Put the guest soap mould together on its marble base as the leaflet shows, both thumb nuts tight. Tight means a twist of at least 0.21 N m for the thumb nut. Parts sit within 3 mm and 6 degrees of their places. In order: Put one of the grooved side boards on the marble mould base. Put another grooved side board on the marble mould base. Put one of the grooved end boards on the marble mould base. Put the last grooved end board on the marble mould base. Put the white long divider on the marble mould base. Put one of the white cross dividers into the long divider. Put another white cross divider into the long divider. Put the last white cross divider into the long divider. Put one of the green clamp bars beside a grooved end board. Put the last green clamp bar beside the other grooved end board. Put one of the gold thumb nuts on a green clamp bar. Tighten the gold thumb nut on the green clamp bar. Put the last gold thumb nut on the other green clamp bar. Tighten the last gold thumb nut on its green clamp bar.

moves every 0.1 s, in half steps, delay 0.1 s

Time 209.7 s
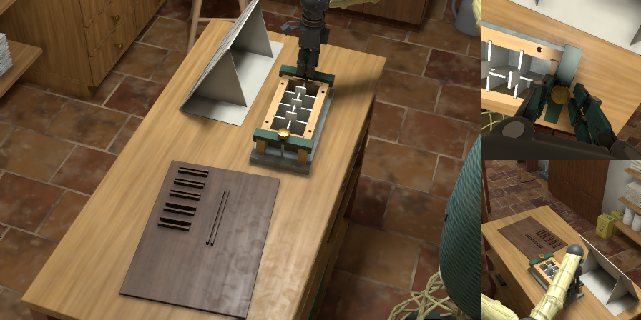C545 R557824666500600500520500598041e674768695

R499498497500400500500
R501498498500400500500
R501498498500398500500
R498500499500398500500
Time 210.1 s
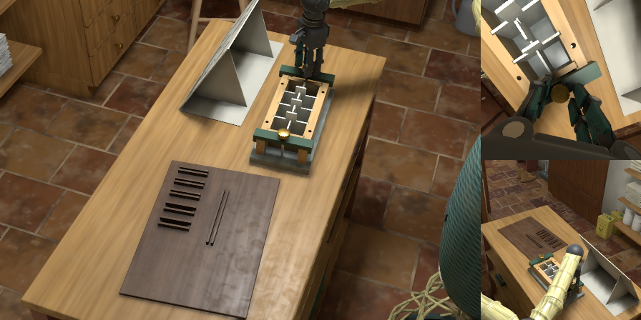C545 R557824666500600500439500579041e674769695

R498500499500400500500
R501498498503400499500e497506501
R501498498503400499500
R501500498500400500500
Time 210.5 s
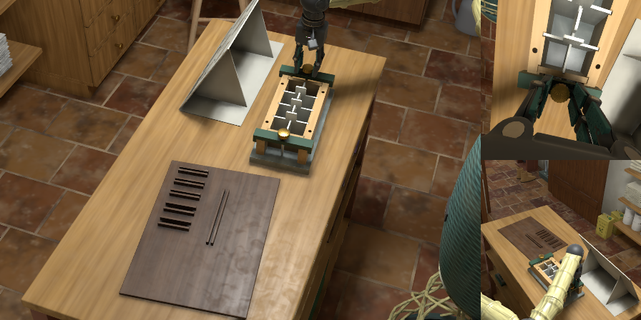C545 R557824666500600500401500515041e674770695

R500500500500398500500
R500498500500398500500
R499498497501400498500
R499498497501400498500e497506501
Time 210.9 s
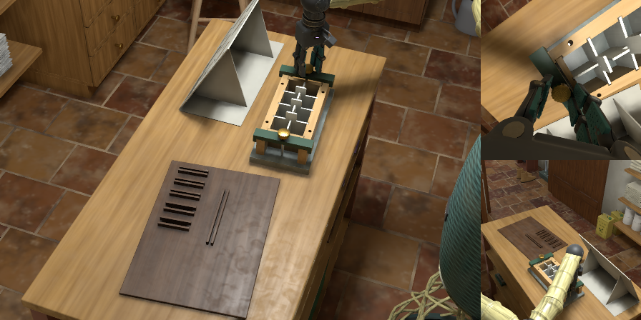C545 R557824666500600500413500451041e674770695

R499500497502398501500
R500500500500408500500
R500498500500424500500
R501498498500448500500
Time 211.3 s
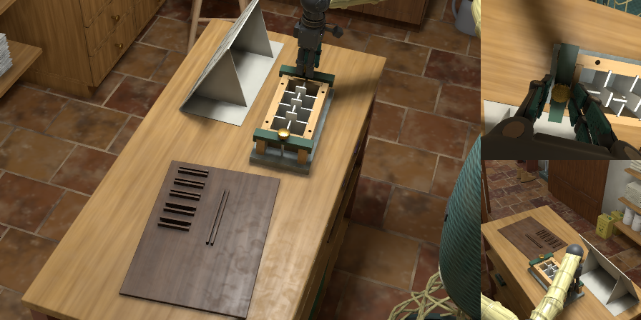C545 R557824666500600500475500403041e674770695

hold
R501500498500496500500
hold
R498500499500500500480
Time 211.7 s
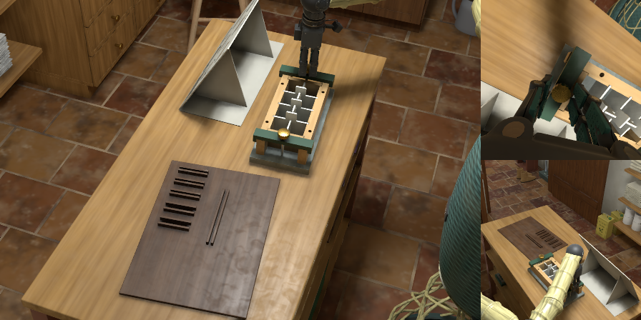C545 R557824666500600499491499400041e674770695

hold
R501498498
hold
hold
hold
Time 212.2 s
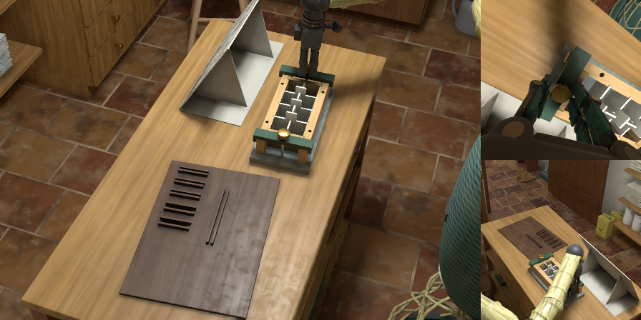C545 R557824666500600499491499400031e674770695

hold
hold
hold
R498500499502518501500
R498500499502544501500
